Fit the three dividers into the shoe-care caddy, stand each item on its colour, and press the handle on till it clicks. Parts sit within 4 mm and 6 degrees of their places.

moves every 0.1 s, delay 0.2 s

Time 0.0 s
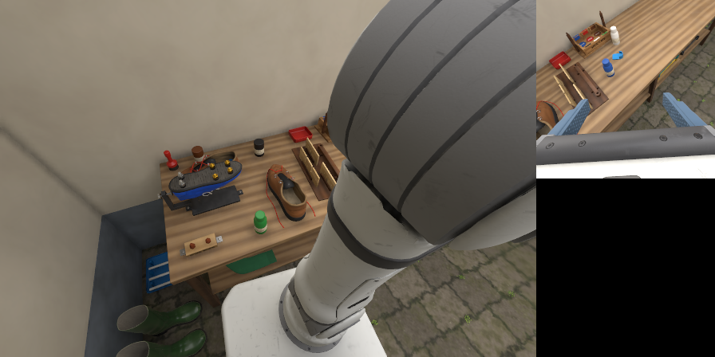C549 R607604353523566571594504466110e522513279 E485550

hold
B498500497
B494500489
B487500476
B480501461
R501500499 B473501446
B467502432
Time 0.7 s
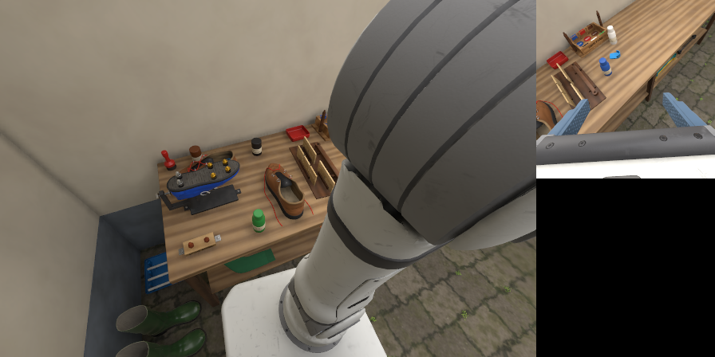C549 R607604353523566571594504466110e522513279 E485550

R501500499 B462503419
B457504406
R501499498 B454505397
R501500499 B451506389
R501500499500501500500 B449508386
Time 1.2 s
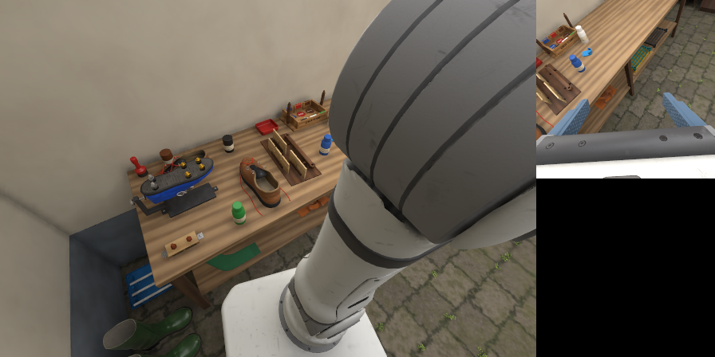C549 R607604353523566571594504466110e523513279 E485550

B450508386
B451509384
B450514394
B451514407
R497498497 B460509423
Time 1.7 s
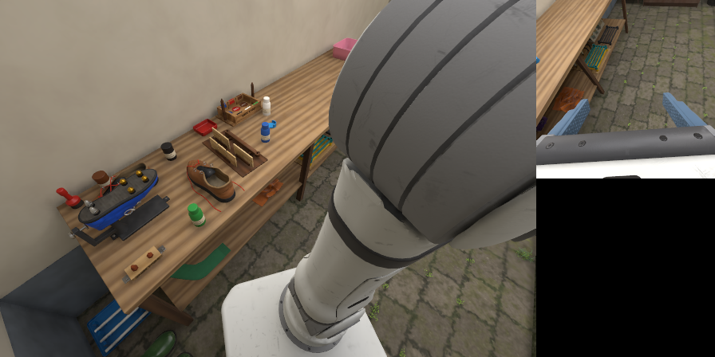C550 R607605352523567571594505465110e521513280 E485550

R503504508 B463513440
B467516456
B473514459
R503503505 B479515468
R499501502500499500500 B485518484
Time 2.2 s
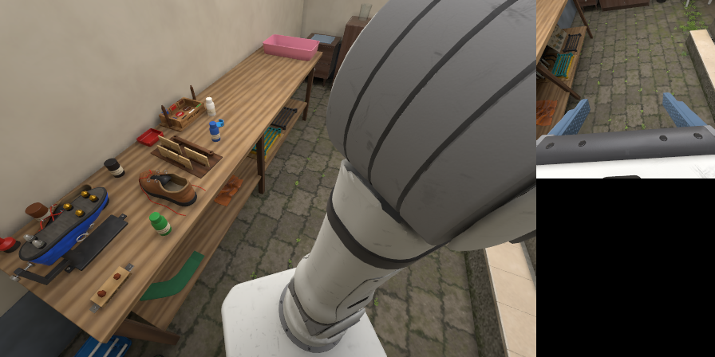C549 R607603353524565572594504465110e522513281 E485550

B493517494
hold
R500501503
hold
hold
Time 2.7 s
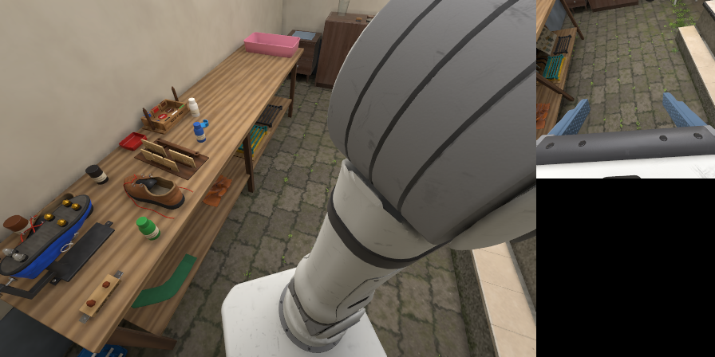C549 R607604353523566572594504466110e522513278 E485550

R500501501
hold
hold
hold
B500500500
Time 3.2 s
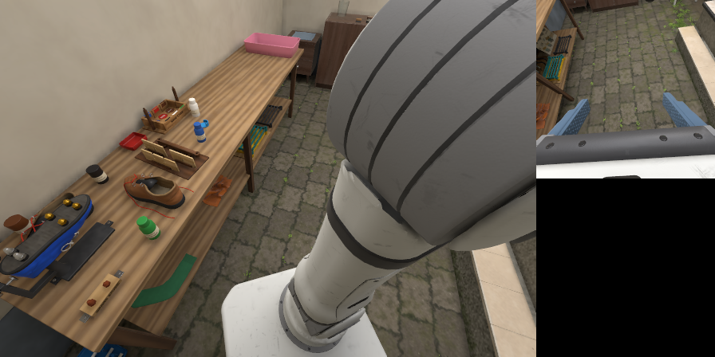C549 R607604353523566572594504466110e522513279 E485550

hold
hold
hold
hold
hold
hold
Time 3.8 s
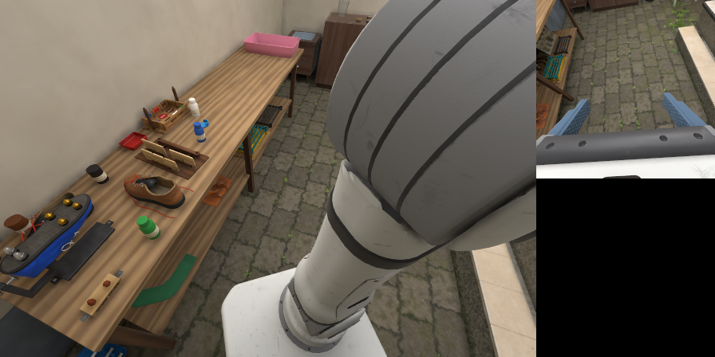C549 R607604353523566572594504466110e522513279 E485550

hold
hold
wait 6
E504504
E523522
E551548
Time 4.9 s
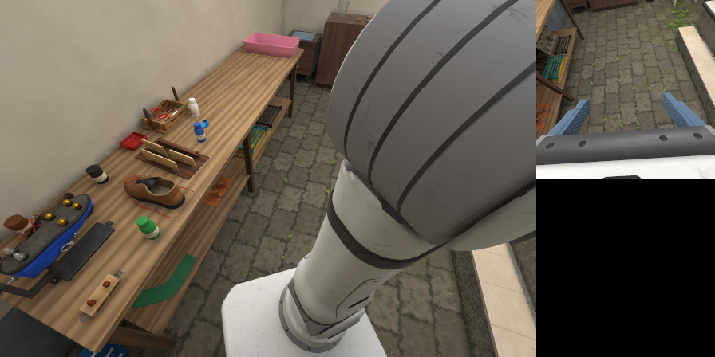C549 R607604353523566572594504466110e522513279 E485550

E575570
E578574
E558555
hold
hold
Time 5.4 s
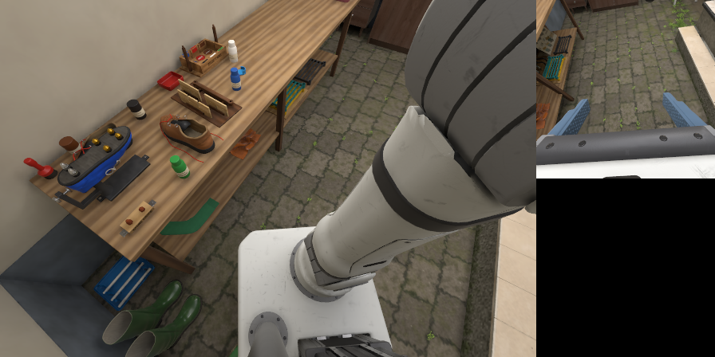C562 R630602328539566564583504445110e531511276 E498562

hold
hold
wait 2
E500499
E492484
E479459
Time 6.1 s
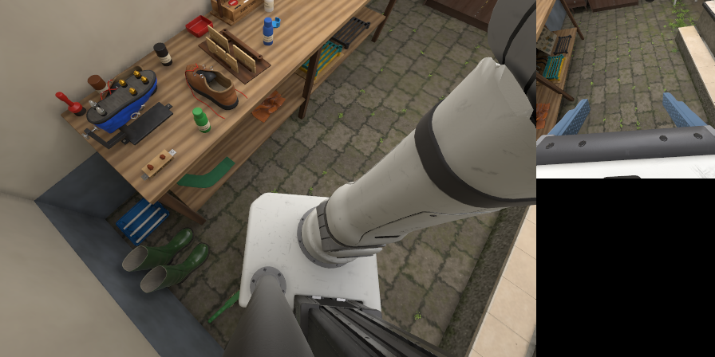C568 R639601315546566559576504436110e535510274 E505569

E465434
E460425
E468440
hold
hold
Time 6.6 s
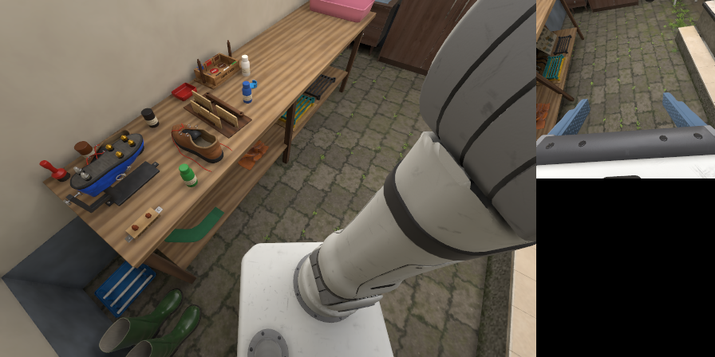C557 R631603326540566564583504444110e532512274 E499557

hold
hold
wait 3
B504500501
B514500503
B527500507
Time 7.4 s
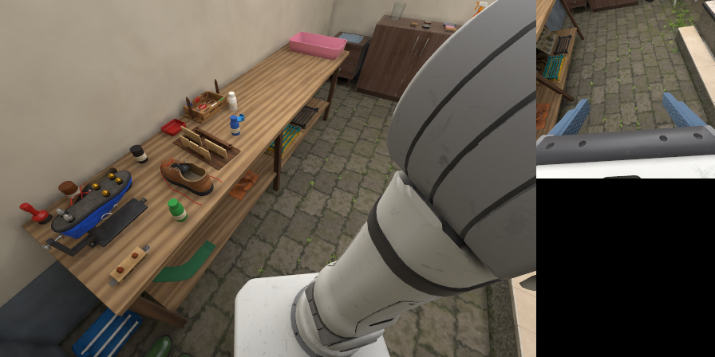C550 R625604332536566566586504450110e529513274 E495550

B538500509
B546500511
B548500513
B546499513
B539499512
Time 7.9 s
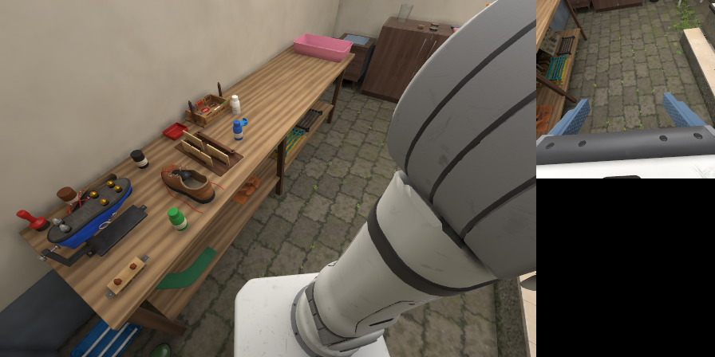C550 R625604332536566566586504450110e529513274 E495550

B529500511
B516500508
B508500501
B507500492
B512500480
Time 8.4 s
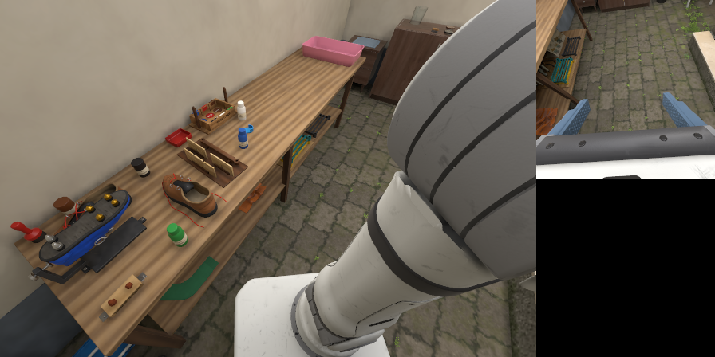C550 R625604332536566566586504450110e529513273 E495550

B517500464
R501500500 B523499448
B528499433
B534498420
R501501501 B538498408
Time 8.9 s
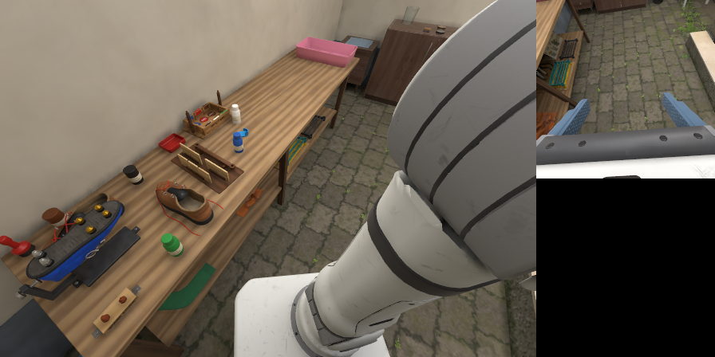C550 R625604332536566566586504450110e529513274 E495550

B542497396
R501500500500501500500 B545496387
R501500500 B547495378
B549495374
B549494370
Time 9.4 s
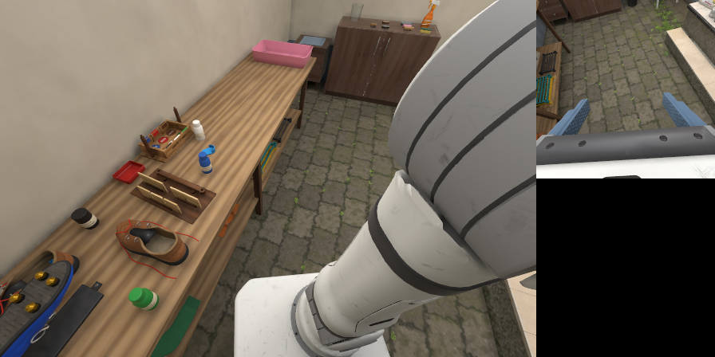C550 R626604332536566566586504449110e529513274 E495550

B549493369
B548493369
B548490372
B547489381
B543492392
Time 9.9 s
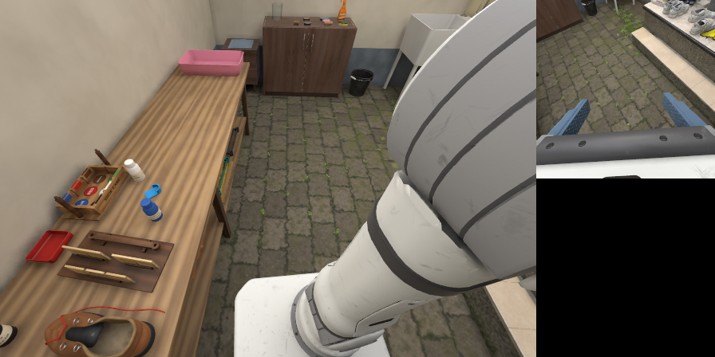C550 R626604332536566566586504449110e530513277 E495550

B540490401
B538487419
R504504505 B530492440
B525492454
B522488476
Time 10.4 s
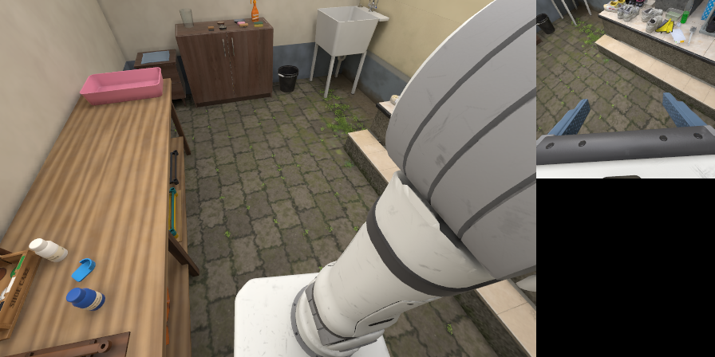C550 R625605331536566566586504449110e528513273 E495550

R504503505 B515490486
R497499499500499500500 B508491493
B504490499
R502501501 B505490505
B509490515
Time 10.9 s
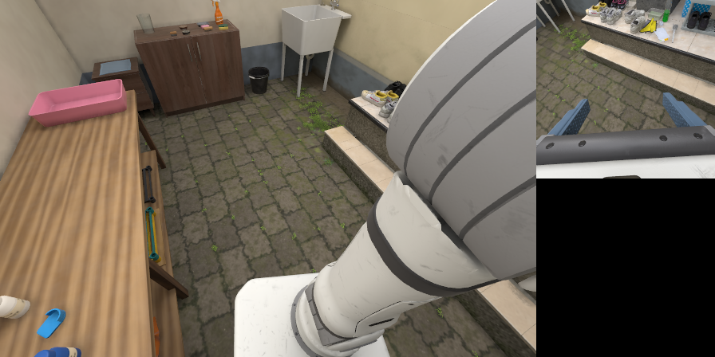C550 R625604332536566566586504449110e530513274 E495550

B514490528
B519491545
R500500502 B523491564
R499500502 B527492583
B531493600
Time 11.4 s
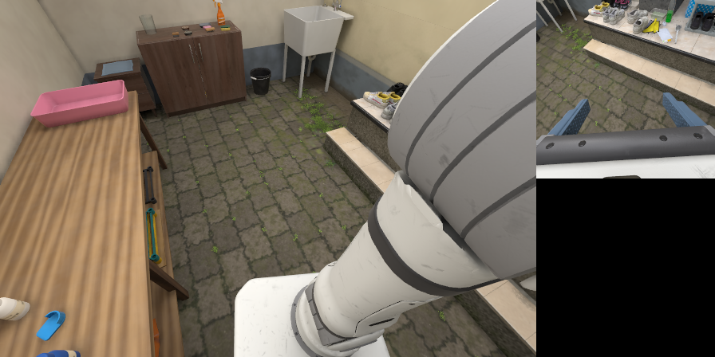C550 R625604332535566566586504450110e529513275 E495550

R499500501 B535495614
B538495625
B540496634
R500500500500499500500 B542498643
B542499650
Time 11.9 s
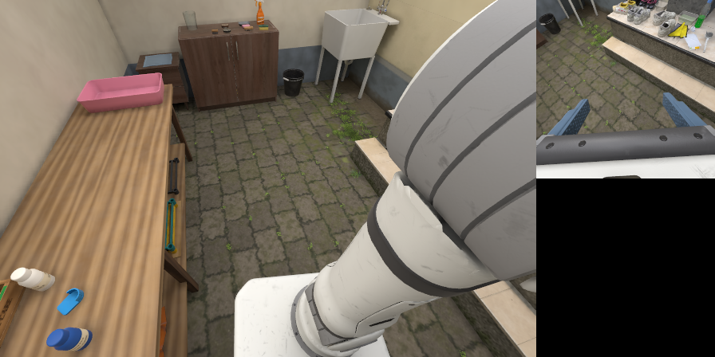C550 R625604333535566566586504450110e529513274 E495550

R499500501 B542499653
B542502654
B545505648
B541501636
B539501634
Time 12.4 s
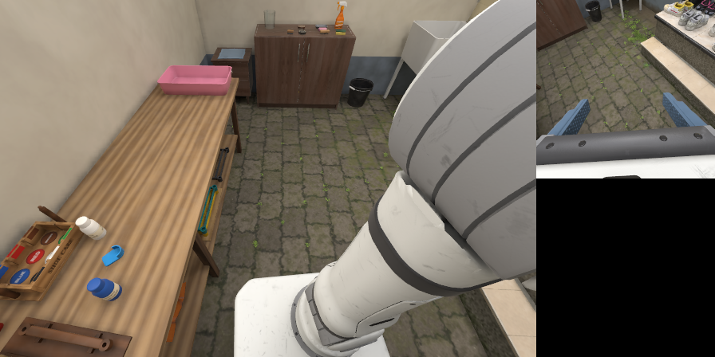C549 R624604333534566567587505450110e526513277 E495550

B540506626
B536503613
B531501607
R505501496 B530505598
B525504586
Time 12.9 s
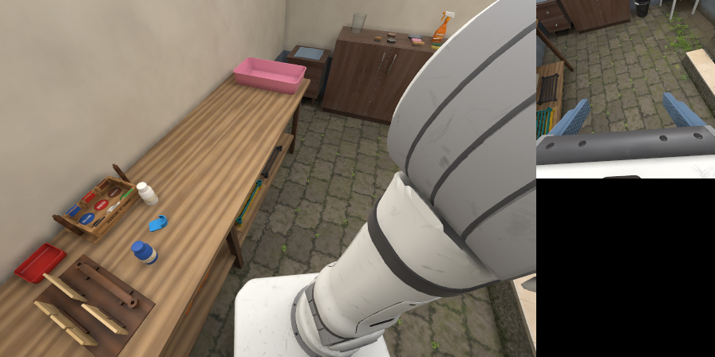C550 R625604333535566566587504450110e531513273 E495550

R501500498 B520502575
R506501495 B518505560
B514505546
R499499500500501500500 B508503533
R505501496
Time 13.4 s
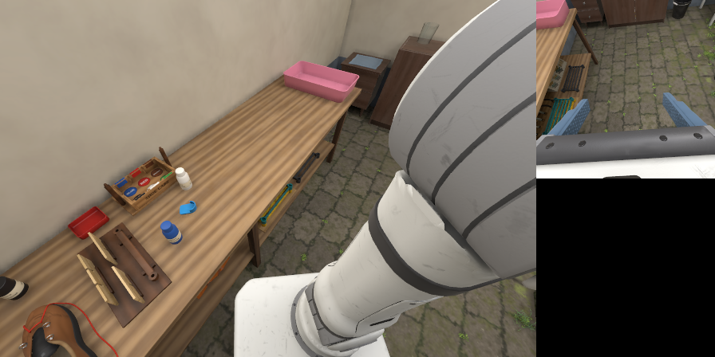C550 R625604333535566567587504451110e529513274 E495550

hold
hold
R502500498
hold
hold
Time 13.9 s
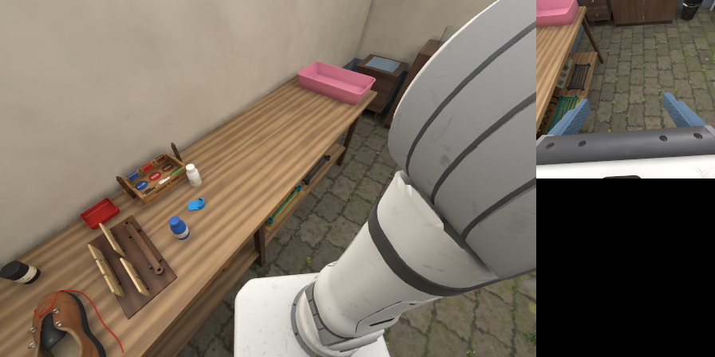C550 R625604332535566566586504450110e529513274 E495550

hold
hold
hold
hold
B500500501
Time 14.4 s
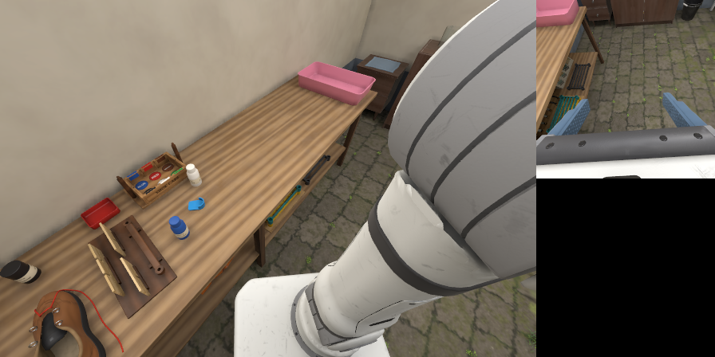C550 R625604332535566566586504450110e529513274 E495550

B501500506
B504500516
B507500529
B510500543
R499500501 B512500556
B515500570
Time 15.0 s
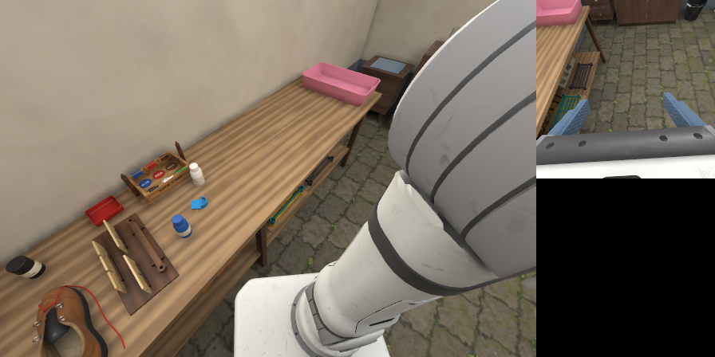C550 R625604332535566566586505450110e529513274 E495550

B516500580
B518500590
R500500501 B519500600
B520500608
R499500501500499500500 B519499612
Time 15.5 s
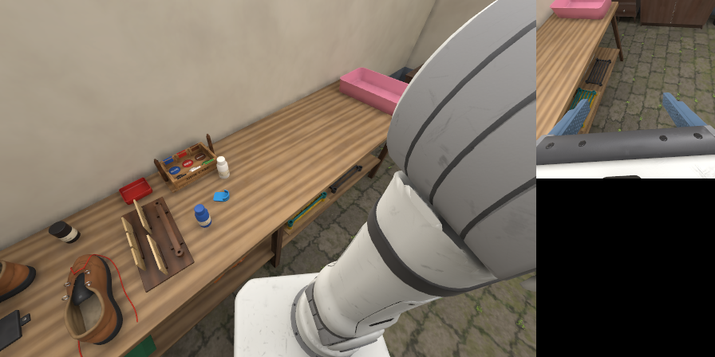C550 R625604333535566566586505450110e529513274 E495550

B519499618
B519500618
B518499615
B516499612
B518502604
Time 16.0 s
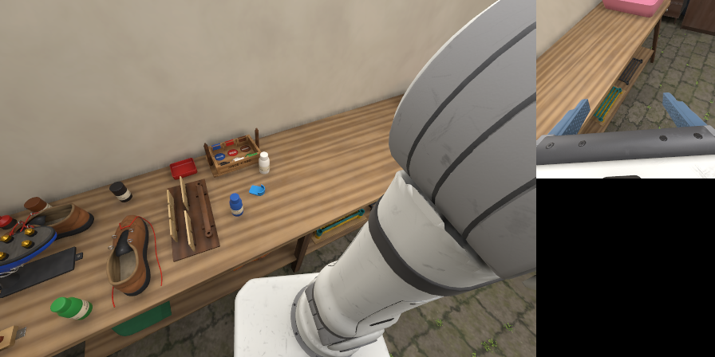C550 R625604333534566567587505451110e529513275 E495550

B515499591
B511497579
B509499567
R497499501 B506499554
R501500498500501500500 B503498539
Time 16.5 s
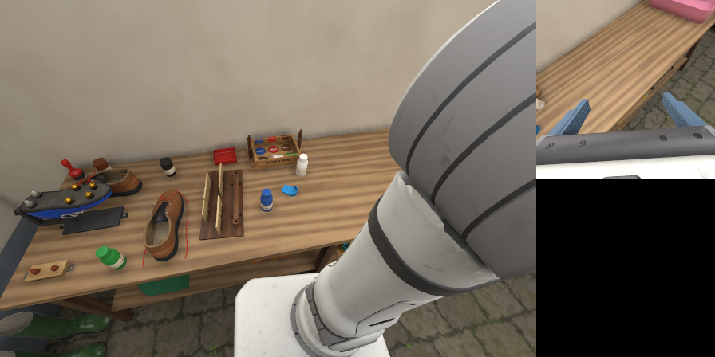C550 R625604333534566567587505450110e528513275 E495550

hold
R499500501
hold
R502500498
hold
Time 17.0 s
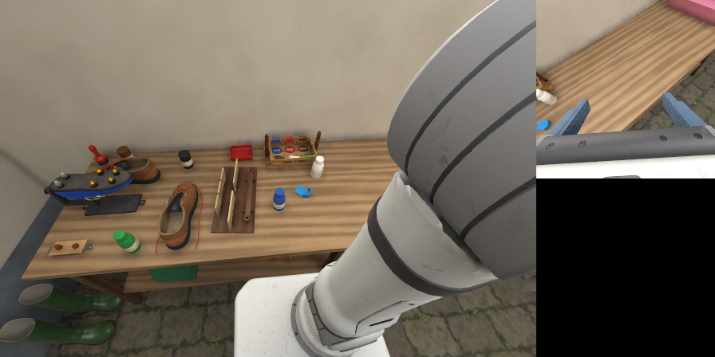C550 R625604332535566566586504450110e530513274 E495550

hold
hold
hold
hold
hold
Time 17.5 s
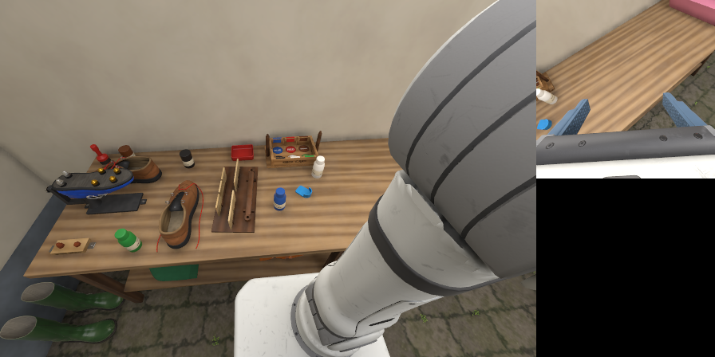C550 R625604332535566566586505450110e529513274 E495550

R493502503499496500460 B500500500
R484504506498491501460
R474506509497486501460
R468507511496483502460
R465508512496480502460
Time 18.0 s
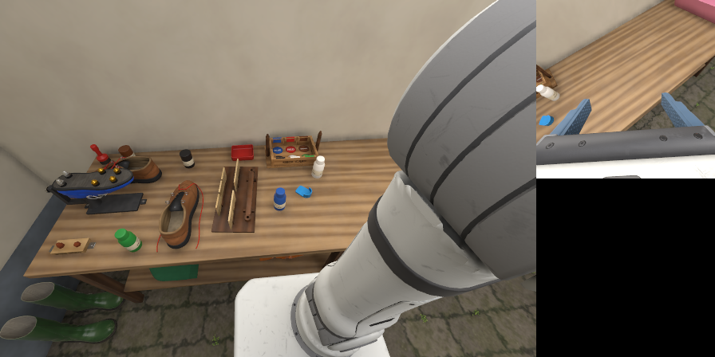C550 R622605333531567567589504454101e529513274 E495550

R464508513496479501460
R464509512496479501460
R463508512495480501500
R464508511495480500500
R464508511495480500500
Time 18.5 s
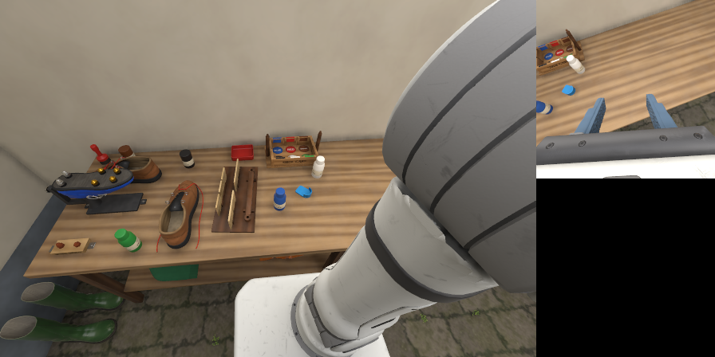C550 R605609339508572569599504485056e528513273 E495550

R464509511496479500500
R465509511496479499500
R465508511496479499500
R464508510496480499500
R465508510496480499500
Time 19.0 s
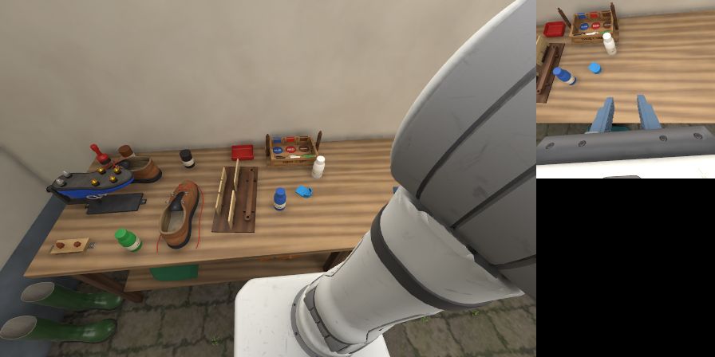C550 R589613344487577562599503516034e529513273 E495550

R465508510496480498500
R466508510496480498500
R465508510496480498500
R466508510496479497500
R467508510497479497500
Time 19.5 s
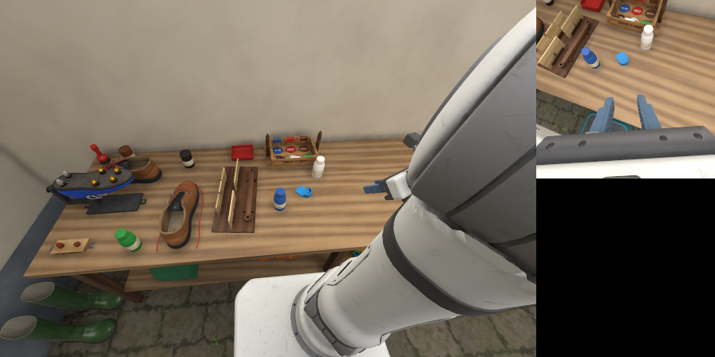C550 R570617350469583547585503552034e532513273 E495550

R467508509497480497500
R467508509497480497500
R467508509498480496500
R467508509498480496500
R468508510498480497500
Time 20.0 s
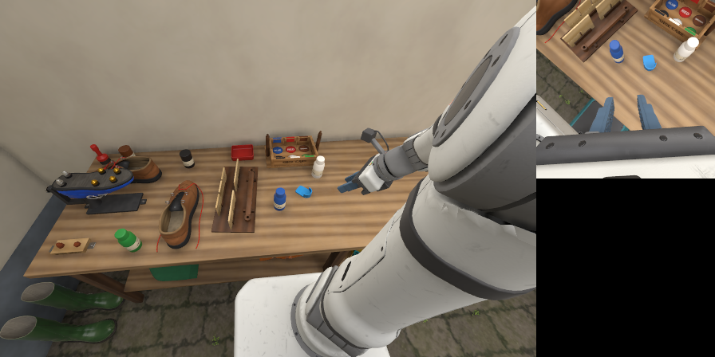C550 R553622355460587529562503578034e535513276 E495550

R468507510498480497500
R468508510499480496500
R468508510499480496500
R468508510499480496500
R469508511499480496500
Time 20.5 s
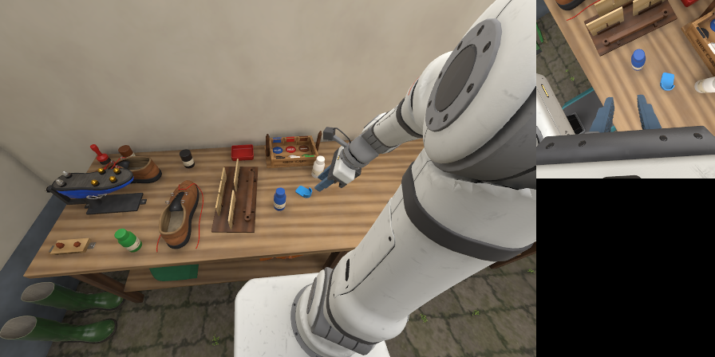C550 R536626359460591511532502595034e537513284 E495550

R469507511500480496500
R469507510501480496500
R469508510501480496500
R469508511501480496500
R469508511501480496500
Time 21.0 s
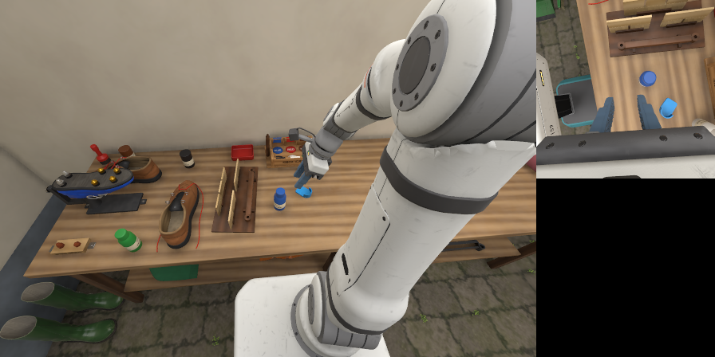C550 R520630364466594497497502600034e536515294 E495550

R469507511502480496500
R469507511502480496500
R469507512502480496500
R470508512502480496500
R470508512503480496500
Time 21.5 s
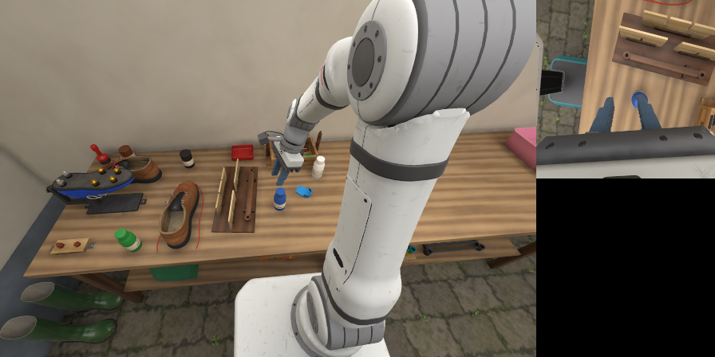C550 R504634370476596489463501593034e530518305 E495550

R469508512503480497500
R469508513503480497500
R469508513503480497500
R469507513504480497500
R469507513504480498500
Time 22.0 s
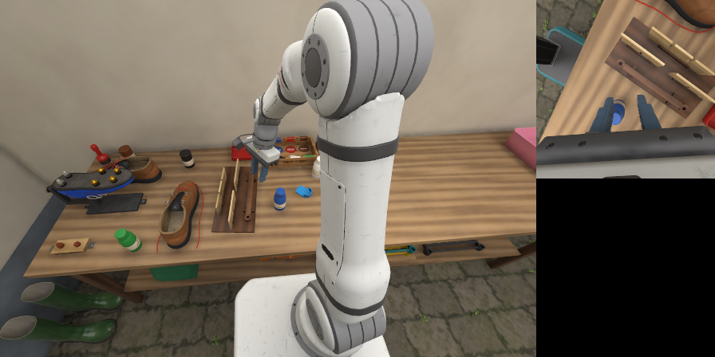C550 R490637375485598487436501577034e521522315 E495550

R469507513504480498500
R469508513504480498500
R469508513505480498500
R469507513505480499500
R468507514505480500500
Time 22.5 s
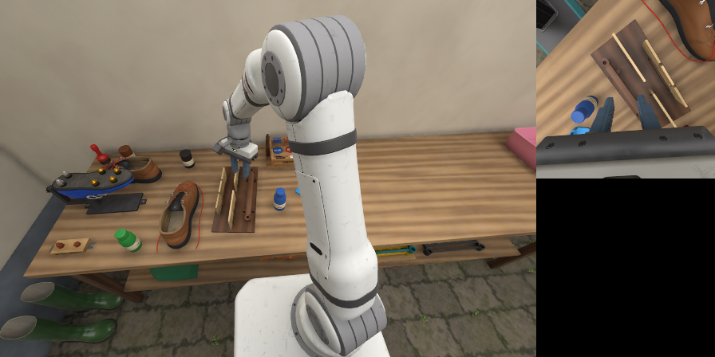C550 R473642382496599490412501547034e511528322 E495550

R468509514504480500500
R468513514504481499500
R472525512504482500500
R476538510504485500500
R486543506503491500500
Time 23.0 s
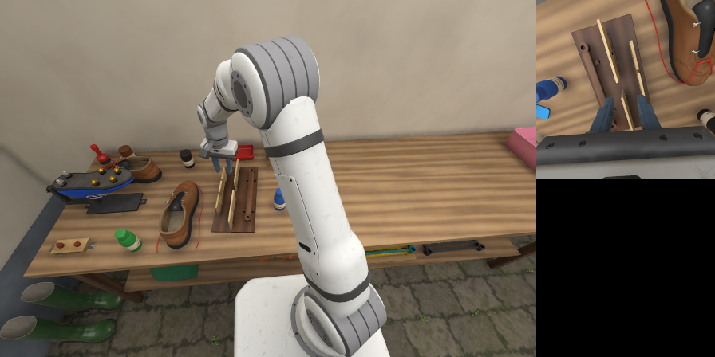C550 R457646389500600497401500514034e500534327 E495550

R493537503
R499522500501499501500
hold
hold
hold
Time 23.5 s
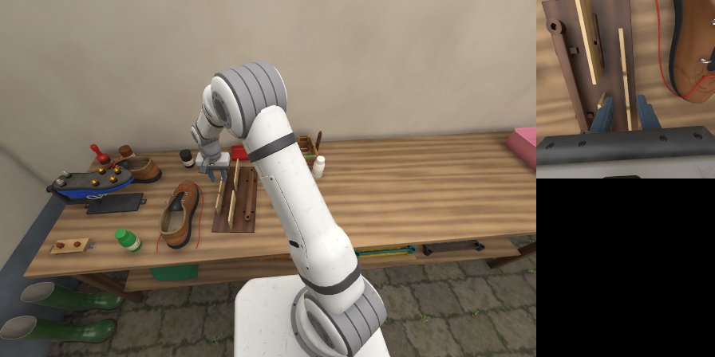C550 R450664391500600500400500500034e492544334 E495550

hold
R499511500
R499523501
R499533501
R499534501
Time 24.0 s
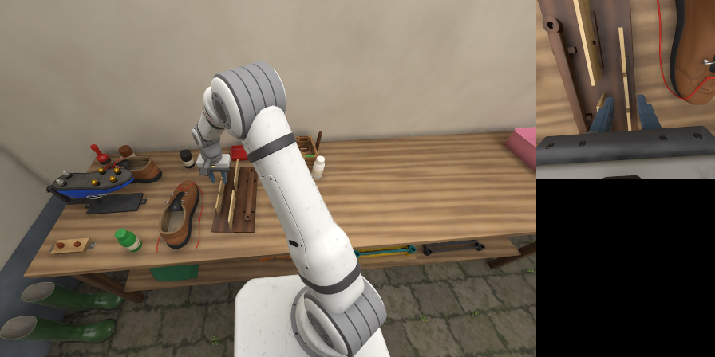C550 R450666392500600501400500500034e492544335 E495550

R500533500
R500529500
R500518500
hold
hold
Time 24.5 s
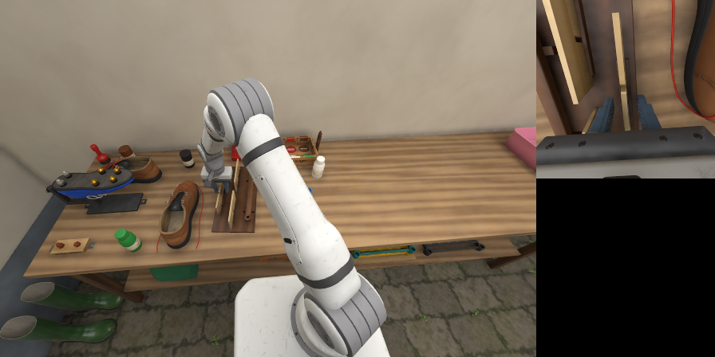C550 R450682392500600501400500500034e488553340 E495550

R500499499500500500466
hold
hold
hold
hold
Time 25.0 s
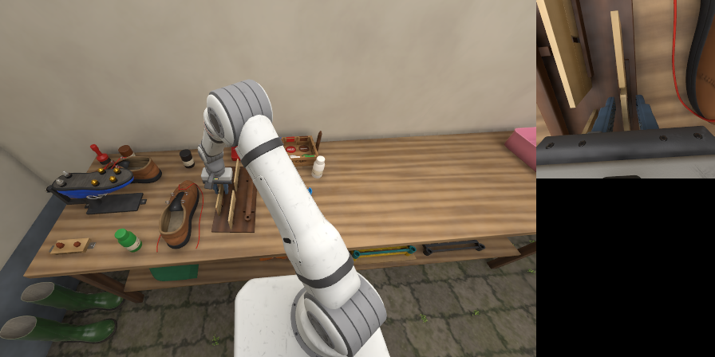C550 R450683392500600501400500500026e487554341 E495550

hold
hold
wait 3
R500488500
R500475500
R500459500
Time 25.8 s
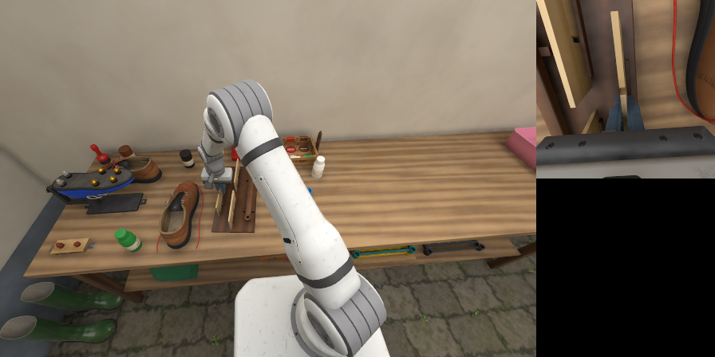C550 R450683392500600501400500500006e487554341 E495550

R501450500
R501444501500501500500
R503443502500502500500
R510446508499506500500
R518452515500510500500
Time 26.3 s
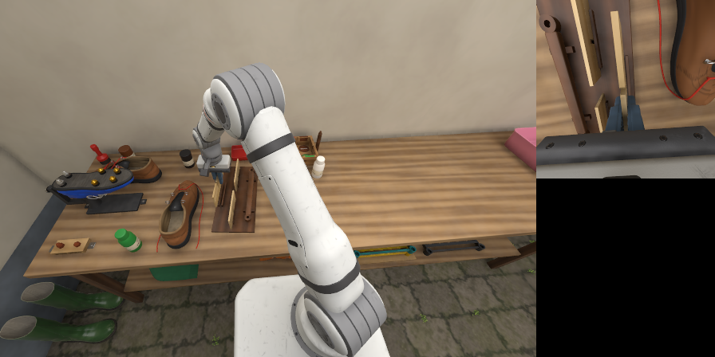C550 R450663392500600501400500500006e492544334 E495550

R528466523500515500500
R534480526500518499500
R537493529500520499500
R537498530501520499500
R538501530501520500500
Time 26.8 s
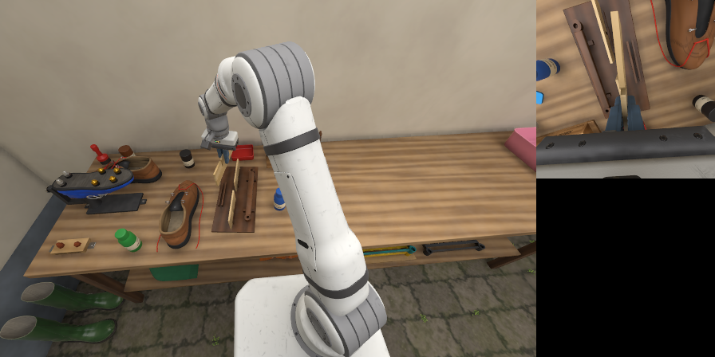C550 R460643400500600501402500519006e502536331 E495550

R538501530501520500500
R538501529501520500500
R537500529501519499500
R537500529500519499500
R537501530500520499500
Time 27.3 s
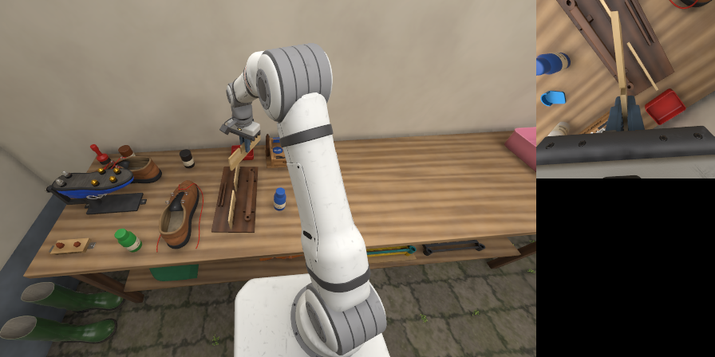C550 R477643414500600501413499549006e509539338 E495550

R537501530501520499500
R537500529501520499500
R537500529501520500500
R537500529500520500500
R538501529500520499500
